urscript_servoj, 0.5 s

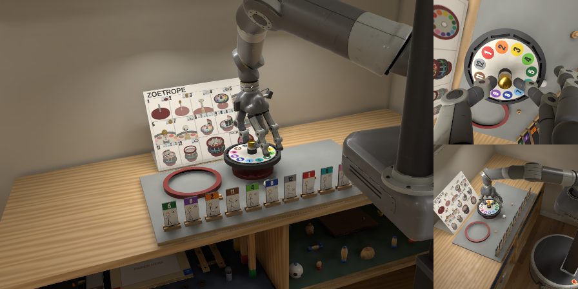R joints -53 63 -49 83 34 68 124, 647 241 886, 0 0 -100, -88 -48 0, 31, tips 0 -29 175, 30 99 174, 0 25 177, -30 98 174. Torso joints 812. Base. Camera -548 529 1414, 91 -13 -40, -17 -98 -7
servoj([-0.9217, 1.1029, -0.8581, 1.4543, 0.5898, 1.1907, 2.1561])
rq_move(204)
set_thumb([0.000, -0.029, 0.175])
set_index([0.030, 0.099, 0.174])
set_middle([0.000, 0.025, 0.177])
set_ring([-0.030, 0.098, 0.174])
set_torso([0.812])
set_base([0.000, 0.000, 0.0000])

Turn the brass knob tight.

servoj([-0.8238, 1.0198, -0.6770, 1.4555, 0.4352, 1.0825, 1.5401])
rq_move(196)
set_thumb([0.000, -0.030, 0.176])
set_index([0.030, 0.123, 0.158])
set_middle([0.000, 0.028, 0.178])
set_ring([-0.030, 0.124, 0.158])
set_base([0.000, 0.000, 0.0004])
